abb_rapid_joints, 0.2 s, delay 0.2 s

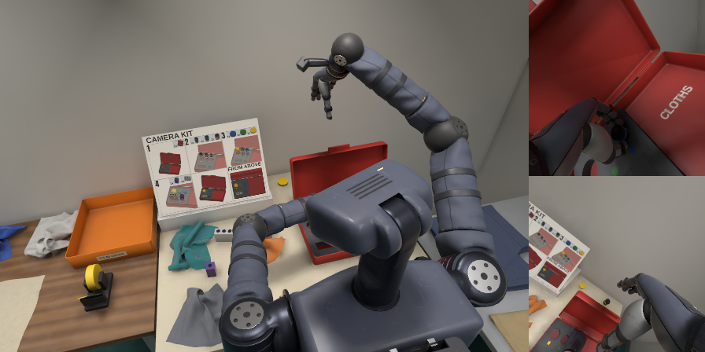R joints 118 20 -71 67 -104 101 -135, 602 -102 488, 0 0 -100, 100 0 0, 96, tips 15 -12 123, 21 106 124, 4 106 125, -13 107 122, -28 104 102. L joints 76 -5 -92 74 43 -71 71, 557 -170 45, -1 0 -100, -96 28 1, 25, tips 14 -25 124, 24 -65 125, 6 -65 125, -10 -43 56, -22 -42 51. Torso joints 645. Base. Camera -230 222 977, 75 -12 -64, -22 -97 -7
T_ROB_R: MoveAbsJ [118.0,19.7,-71.0,67.3,-104.2,101.2,-135.2], vmax, fine, tool0;
T_ROB_R: g_MoveTo 96.0;
T_ROB_R: Set_thumb [15.0,-12.0,123.1];
T_ROB_R: Set_index [21.1,105.6,124.2];
T_ROB_R: Set_middle [4.0,106.3,125.3];
T_ROB_R: Set_ring [-12.5,106.7,121.6];
T_ROB_R: Set_little [-28.1,104.3,102.2];
T_ROB_L: MoveAbsJ [76.2,-5.3,-91.6,73.7,42.6,-71.0,70.5], vmax, fine, tool0;
T_ROB_L: g_MoveTo 25.4;
T_ROB_L: Set_thumb [14.0,-24.8,124.2];
T_ROB_L: Set_index [23.8,-65.5,125.2];
T_ROB_L: Set_middle [5.8,-65.0,125.1];
T_ROB_L: Set_ring [-10.0,-42.8,55.8];
T_ROB_L: Set_little [-21.9,-41.8,50.6];
Set_torso [645.3];
Set_base [0.0,0.0,0.0];

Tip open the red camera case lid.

T_ROB_R: MoveAbsJ [118.0,19.7,-71.0,67.2,-104.2,101.2,-135.3], vmax, fine, tool0;
T_ROB_L: MoveAbsJ [76.2,-5.3,-91.7,73.7,42.3,-71.0,70.7], vmax, fine, tool0;
T_ROB_L: g_MoveTo 45.5;
T_ROB_L: Set_thumb [15.0,-16.7,124.2];
T_ROB_L: Set_index [23.8,-76.5,125.1];
T_ROB_L: Set_middle [5.8,-77.0,125.1];
T_ROB_L: Set_ring [-10.0,-40.8,61.8];
T_ROB_L: Set_little [-22.0,-39.6,54.8];
